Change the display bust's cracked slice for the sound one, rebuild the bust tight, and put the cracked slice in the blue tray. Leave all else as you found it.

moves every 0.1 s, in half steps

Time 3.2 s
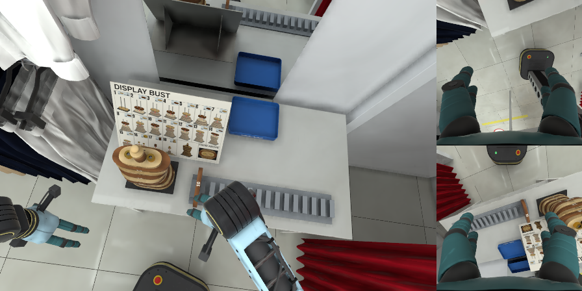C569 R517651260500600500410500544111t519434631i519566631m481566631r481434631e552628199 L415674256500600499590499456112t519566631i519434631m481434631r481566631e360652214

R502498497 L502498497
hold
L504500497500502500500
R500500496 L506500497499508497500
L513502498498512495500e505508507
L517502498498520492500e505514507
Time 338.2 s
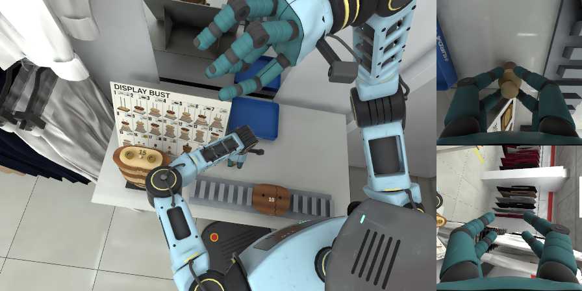C569 R509558297414525455477403490044t519470631i519530631m481530631r481470631e599607316 L542736323500600500488500401013t520514629i519484630m481491628r481510628e483661278

Li501520491m501512494r501487494
L499504497t498489496i501520491m501511494r501487494
L501506498i501520491m501511494r501488494
L501508498
L501510498t498490496i501519492m501510495r501488495
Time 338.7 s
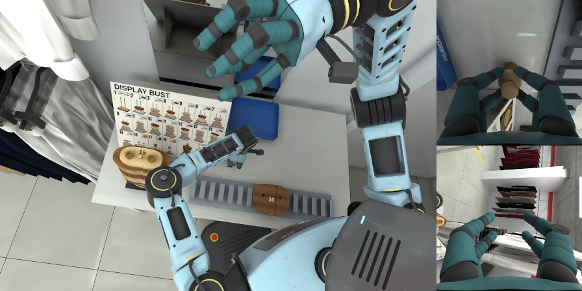C569 R508558297414525455477403489044t519470631i519530631m481530631r481470631e599607316 L542736323500600500488500401013t520514629i519484630m481491628r481511628e483661278

L501512498i501519491m501511495r501488494
L501510498t498489496i501520491m501511495r501487494
L501500498t498488495i501521490m501512494r501486493
L501490498i501522490m501513494r501485493
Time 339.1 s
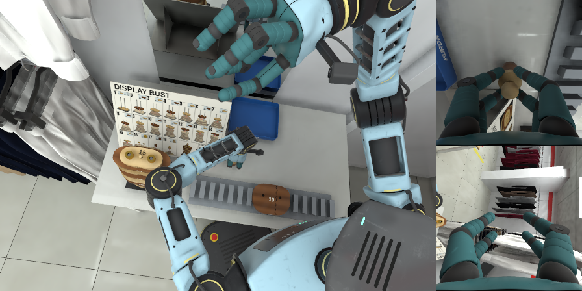C569 R508558297414525455477403489044t519470631i519530631m481530631r481470631e599607316 L541736323500600500488500401013t520514629i519485629m481491628r481511628e483661278

L501480498i501522489m501513494r501485493
L499466497i501522489m501513494r501485493
L489436496i501522489m501513494r501486493e479464500
L473408492i502522490m502512494r502486494
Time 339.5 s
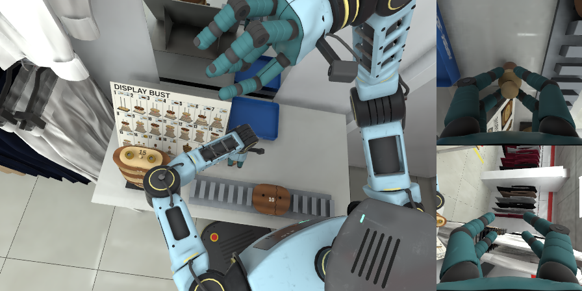C569 R509558297414525455477403490044t519470631i519530631m481530631r481470631e599607316 L541732323500600500488500401013t520514629i519485629m481491628r481511628e482659278

L449392488i502522490m502512494r502486494
L431390484i502521490m502512494r502486494
L418394482i502521490m502512495r502486494
L412394481i502521490m502511495r502487494
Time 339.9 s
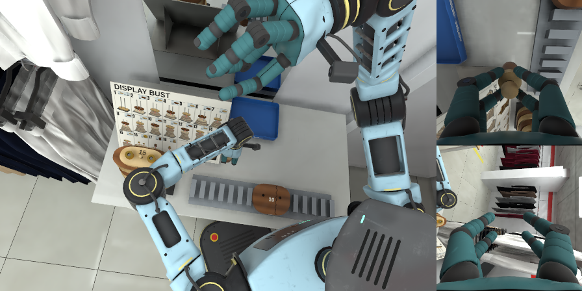C569 R509558297414525455477403490044t519470631i519530631m481530631r481470631e599607316 L532715321500600501488501401013t520514629i519484630m481491628r481511628e472651274

L410394480i502521490m502511495r502487494
L410394480t498489495i502520490m502511494r502488494e440448448
L410394480i502520490m502510495r502488494e446448449
L410396480i502520491m502510496r502488495
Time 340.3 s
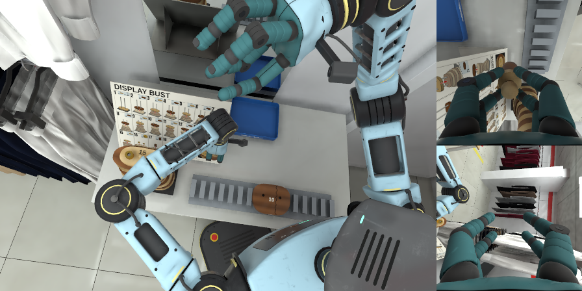C569 R508558297414525455477403490044t519470631i519530631m481530631r481470631e599607316 L517698318500600501488501401013t520514629i519484629m481491628r481511628e461643265

L410394480i502520490m502511495r502488494
L410396480i502521489m502512494r502487494
L410394480i502521489m502512494r502487494
L410394480t497488495i502521489m502512494r502487494
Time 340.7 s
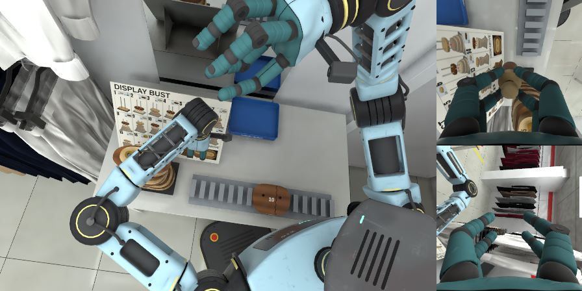C569 R508558297414525455477403490044t519470631i519530631m481530631r481470631e599607316 L503681316501600501488501401013t520514629i519485629m481491628r481511628e454636256

L409396479i502522489m503512494r503486493
L406402480t498487495i502523489m503513494r503486493
L396416477t498487494i503523488m503513493r503486493e481472453
L386432475i503523489m503513494r503486493e479482447
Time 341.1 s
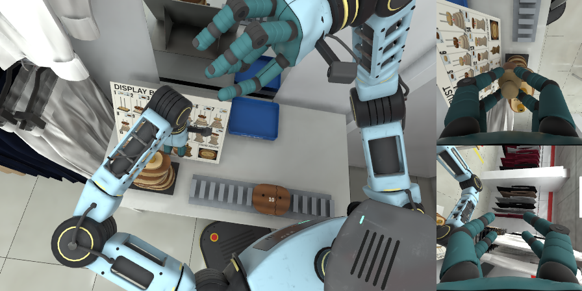C569 R508558297414525455477403490044t519470631i519530631m481530631r481470631e599607316 L487666312501600501487501401013t520514629i519485629m481491628r481511628e451632248

L378456473i503522489m503512494r503486493e480488445
L373480473i503522488m503512494r503486493
L386512475i503523488m503513494r503486493
L407540478i503523488m503513494r503485493
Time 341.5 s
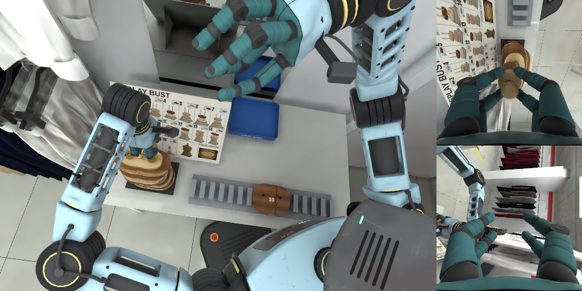C569 R508558297414525455477403489044t519470631i519530631m481530631r481470631e599607316 L468661309501600501487501401013t520514629i519485629m481491628r481510628e447631239

L442544486498500503500t498486494i503524488m503513494r503485493
L470532492i503524488m503513494r503485493
Li503524488m503513494r503485493
Li503523488m503513494r503486493
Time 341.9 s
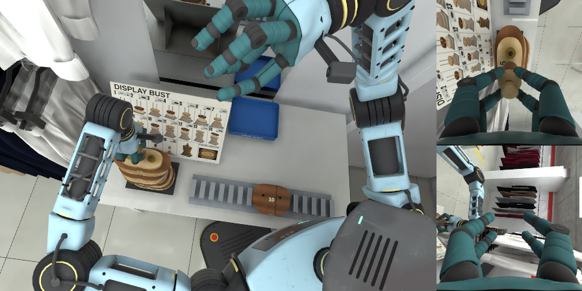C569 R508558297414525455477403490044t519470631i519530631m481530631r481470631e599607316 L460667307500600500487500401013t520514629i519485629m481491628r481510628e446634235

Lt498487494i503523488m503513494r503486493
Li503523488m503512494r503486493
Li503523488m503512494r503486493
Li503523488m503513494r503486493
Li503524488m503513494r503485493
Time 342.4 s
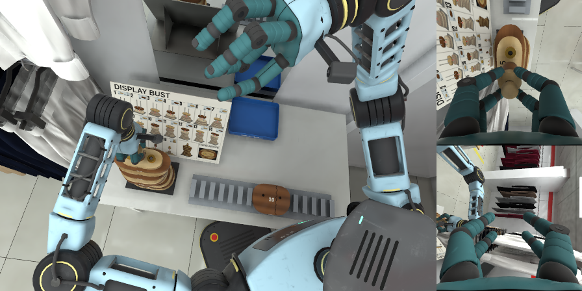C569 R508558297414525455477403490044t519470631i519530631m481530631r481470631e599607316 L460667307500600500487500401013t520514629i519485629m481491628r481510628e446634235

Lt498486494i503524488m503513494r503485493
Li503524488m503513494r503485493
Li503524488m504513494r504486493
L505498498i503524488m504513494r504486493
Li503523488m504512494r504486494
Lt497487494i504523488m504512494r504486494
Li504523488m504512494r504486494
Li504523488m504512494r504486493
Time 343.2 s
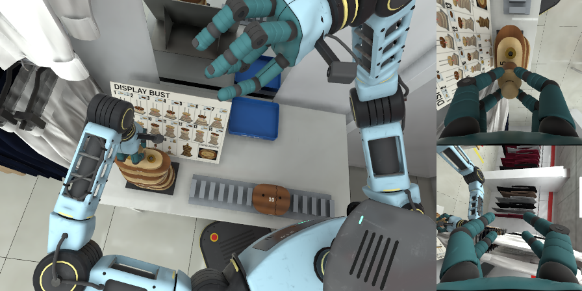C569 R508558297414525455477403490044t519470631i519530631m481530631r481470631e599607316 L460667307500600500487500401014t519514629i519485629m481491628r481510629e446634235

Lt498486494i504524488m504512494r504486493
Li504524487m504513494r504485493
L504498497i504525487m504513494r504485493
L505500496501500498500i504524487m504513494r504485493
L505504496i504524487m504513494r504485493
L505508496i504524487m504513494r504486493
L505510496i504524487m504513494r504486493
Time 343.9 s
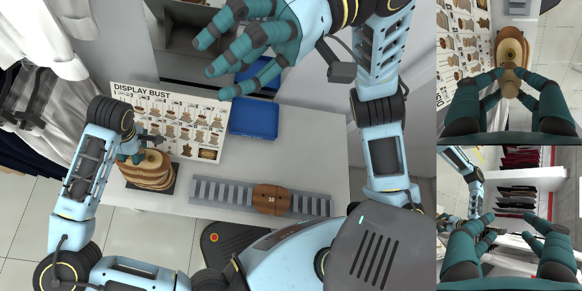C569 R508558297414525455477403490044t519470631i519530631m481530631r481470631e599607316 L460668307500600500487500401013t520514629i519485629m481491628r481510629e446634234

L504512497i504524487m504513494r504486493
L504510497i504524487m504512494r504486493
Li504524487m504512494r504486493
Li504524487m504512494r504486493
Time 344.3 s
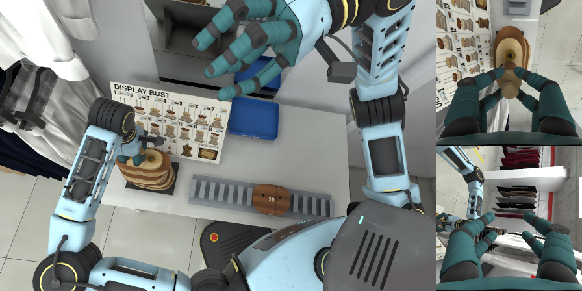C569 R508558297414525455477403490044t519470631i519530631m481530631r481470631e599607316 L460670307500600500487500401013t520514629i519485629m481491628r481510628e445635234

Li504524487m504512494r504486493
Li504524487m504512494r504486493
Li504524486m504512494r504486493
Li504525486m504513494r504486493
Li504525486m505513494r504486493
L503502499t497485493i504525486m505513494r504485493
L503506499i504525486m505513494r505485493
L503512499i504525486m505513494r505485493
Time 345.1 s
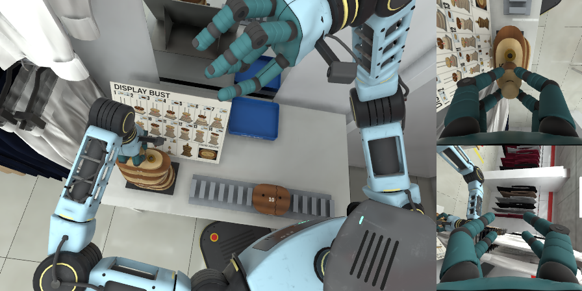C569 R508558297414525455477403490044t519470631i519530631m481530631r481470631e599607316 L460670307500600500487500401013t519514629i519485629m481491628r481510628e445635234

L504514497i504526486m505514494r505485493
L504512497i504526486m505514494r505484493
L504510497i504526486m505514494r505485493
L504510497i504525486m505514493r505485492
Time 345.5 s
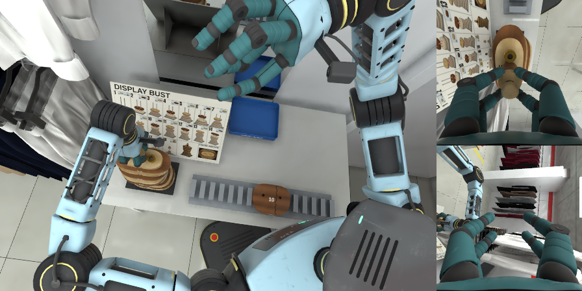C569 R508558297414525455477403490044t519470631i519530631m481530631r481470631e599607316 L460672307500600500487500401013t519514629i519485629m481491628r481510629e445636233

Li504525486m505513493r505485492
Li504525487m505513494r505486493
Li504525486m505513493r505486493
Lt498485493i504526485m505515493r505484492
Lt498484493i504527485m505515493r505484492
Li504527485m505515493r505484492
Li504527485m505515493r505484492
Li504527485m505515493r505484492
L505502498i505527485m505515493r505484492
L505496498i505526485m505515493r505484492
L505494498i505526485m505515493r505484492
